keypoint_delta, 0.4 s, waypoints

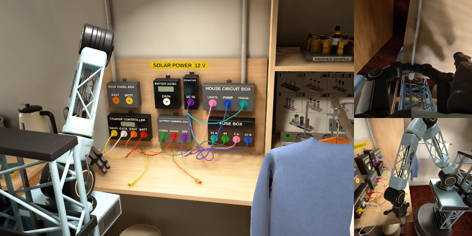R -484 804 1480, 6 99 -14, 100 -7 -6, 0, tips 0 -12 157, 30 106 171, 0 6 160, -30 106 171. Base. Camera 836, -2 35 94, 100 5 0

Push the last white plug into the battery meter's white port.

R502485503498500498498501498t500503499i500505497m500495498r500505497 B500500500
